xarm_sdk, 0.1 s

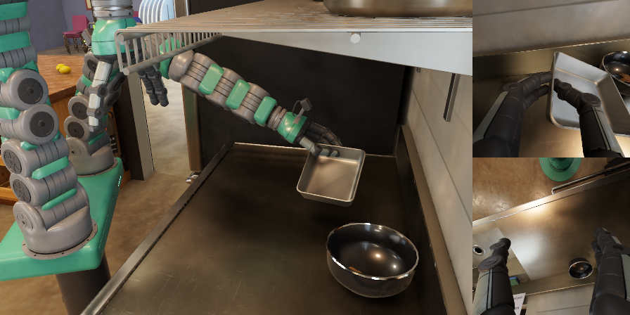R 314 -450 1262, 0 0 -100, 64 76 0, 126, tips 0 -75 146, 12 74 147, -12 74 147. L 762 -300 1071, 78 -45 -44, -54 -83 -12, 0, tips 0 7 145, 12 -5 145, -12 -9 146. Camera 404 -1084 1448, 13 90 -42, 99 -16 -4
right.set_servo_cartesian([314.3, -450.0, 1262.4, -179.9, 0.2, 139.8])
right.set_gripper_position(850)
right.move_thumb(0.0, -74.9, 145.6)
right.move_index(11.5, 73.6, 146.7)
right.move_middle(-11.5, 73.6, 146.7)
left.set_servo_cartesian([762.1, -300.2, 1071.0, -164.6, -63.0, -47.0])
left.set_gripper_position(0)
left.move_thumb(0.0, 7.1, 144.8)
left.move_index(11.5, -5.3, 145.4)
left.move_middle(-11.5, -8.9, 146.0)

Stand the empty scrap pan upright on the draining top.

right.set_servo_cartesian([314.4, -449.9, 1262.3, -179.9, 0.2, 139.8])
left.set_servo_cartesian([768.3, -286.1, 1025.0, -186.3, -63.8, -25.7])
left.move_thumb(0.0, -14.2, 132.8)
left.move_index(11.5, 11.6, 135.4)
left.move_middle(-11.5, 10.3, 136.0)
